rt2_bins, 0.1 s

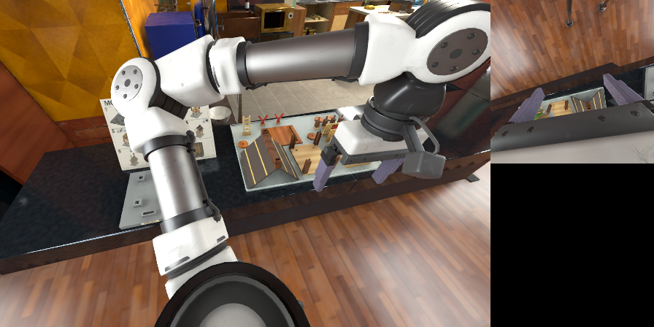R 434 -235 373, 0 0 -100, 0 100 0, 110. Base. Head -9 48. Camera 248 -11 655, 67 -10 -74, -15 -99 0

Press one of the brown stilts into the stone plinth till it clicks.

0 128 128 128 128 128 128 0 136 117 129 128 128
